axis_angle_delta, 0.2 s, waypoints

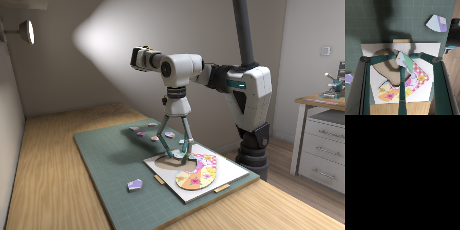R 476 120 837, -5 -3 -100, -91 41 3, 46, tips 0 -29 200, 26 15 199, -26 15 200. Base. Camera 770 706 1169, -40 -87 -28, -90 43 -3

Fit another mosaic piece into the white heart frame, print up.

position: 0.0 0.1 0.2; rotation: 0.64 0.76 -0.10 4.8; gripper: 4.6; thumb: 0.0 0.0 0.0; index: 0.0 0.0 0.0; middle: 0.1 -0.1 0.0
base: 0.0 0.0 0.0
